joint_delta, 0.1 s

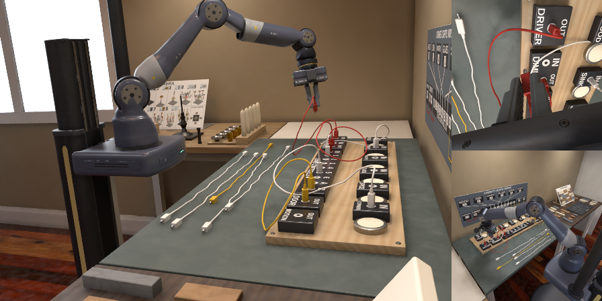R joints -33 55 48 -15 75 109, 602 291 990, 17 -19 -97, 94 32 10, 12. Torso joints 525. Base. Camera 815 -1194 1187, -34 91 -22, 94 33 -7

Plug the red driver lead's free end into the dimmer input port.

R493595373384576457488
